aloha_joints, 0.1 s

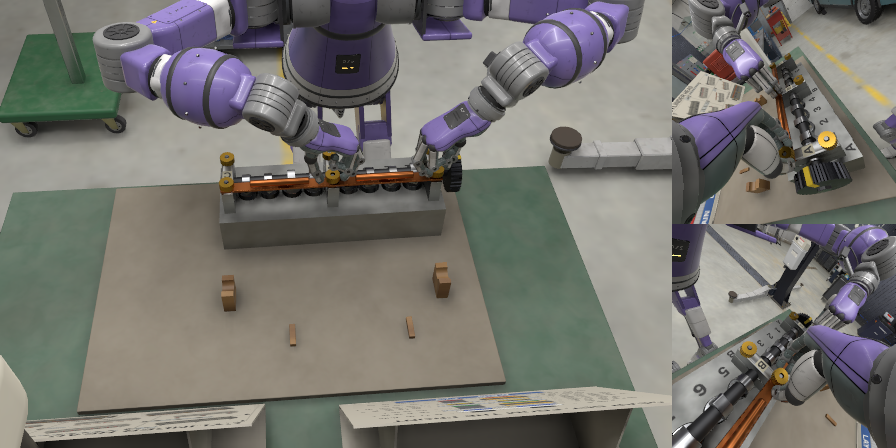R joints 125 46 -90 106 125 -69 -49, 426 -64 161, 0 0 -100, -27 96 -1, 27, tips 15 25 124, 24 67 126, 6 67 125, -10 43 56. L joints 134 62 -98 119 117 -59 -27, 418 124 161, 0 0 -100, -18 98 0, 18, tips 16 -31 124, 24 -62 126, 7 -66 126, -10 -41 65. Torso joints 429. Base. Camera 1261 -134 1001, -65 6 -76, 8 100 1
[2.330, 1.074, -1.717, 2.069, 2.034, -1.023, -0.475, 0.19, 0.016, -0.031, 0.124, 0.024, -0.062, 0.126, 0.007, -0.066, 0.126, -0.010, -0.041, 0.065, 2.185, 0.796, -1.571, 1.844, 2.179, -1.206, -0.861, 0.28, 0.015, 0.025, 0.124, 0.024, 0.067, 0.126, 0.006, 0.067, 0.125, -0.010, 0.043, 0.056, 0.429, 0.000, 0.000, 0.000]

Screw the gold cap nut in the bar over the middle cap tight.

[2.217, 0.937, -1.613, 1.848, 2.258, -1.301, -1.044, 0.03, 0.016, -0.041, 0.121, 0.023, -0.054, 0.124, 0.007, -0.059, 0.124, -0.010, -0.041, 0.062, 2.116, 0.626, -1.494, 1.625, 2.273, -1.540, -1.322, 0.29, 0.015, 0.025, 0.124, 0.024, 0.069, 0.126, 0.006, 0.067, 0.124, -0.010, 0.041, 0.060, 0.429, 0.000, 0.000, 0.000]
